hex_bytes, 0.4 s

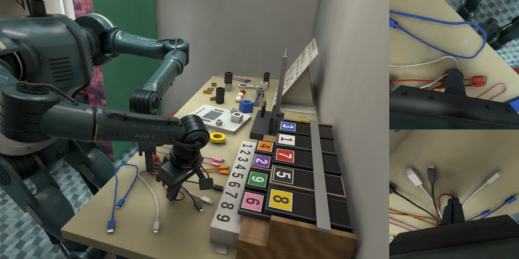R -53 476 579, -25 95 19, -62 0 -79, 3. L -130 484 715, 0 100 0, -13 0 99, 0. Base. Camera 503, 0 45 89, 100 -1 0

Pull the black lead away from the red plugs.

8AB9B5703800800800FFF800800800800800800FFF800800800
